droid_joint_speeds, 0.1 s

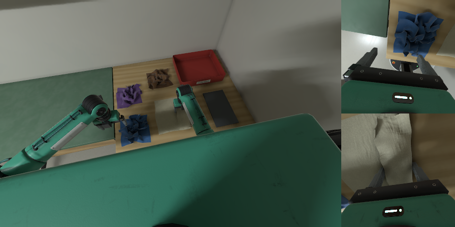R joints 12 -2 -7 80 0 -92 8, 542 -183 16, 0 1 -100, -1 -100 -1, 75. L joints 27 43 -52 114 47 -95 54, 450 224 160, 0 1 -100, 0 -100 -1, 110. Torso joints 840. Base. Head -12 62. Camera 117 -13 832, 45 -10 -89, -21 -98 0

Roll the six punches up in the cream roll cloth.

[-0.01, 0.03, 0.03, 0.02, 0.03, -0.01, -0.03, 0.38, 0.00, 0.00, 0.00, 0.00, 0.00, 0.00, 0.00, 0.00, 0.000, 0.000, 0.000, 0.00, 0.00, 0.00]
